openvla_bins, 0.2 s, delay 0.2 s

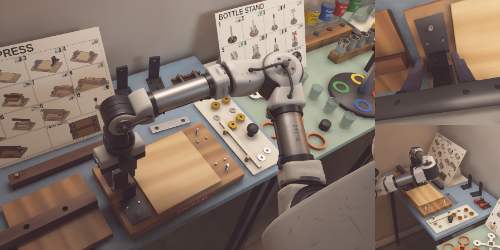R -167 128 921, -11 66 74, 83 -35 44, 50. Base. Camera 1666, 12 -66 -74

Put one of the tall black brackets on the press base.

129 121 119 128 128 128 116 128 128 128
